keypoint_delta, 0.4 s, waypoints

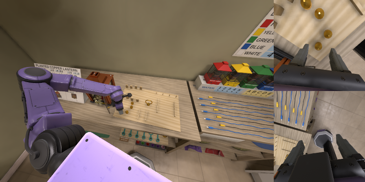R 612 293 82, 0 100 0, 32 0 -95, 94. L -127 637 349, 0 100 0, 28 0 -96, 60. Base. Head 26 50. Camera 693, 0 77 64, 100 0 0

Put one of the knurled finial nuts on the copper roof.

R500500500 L497533503496499514504500485 B500500500
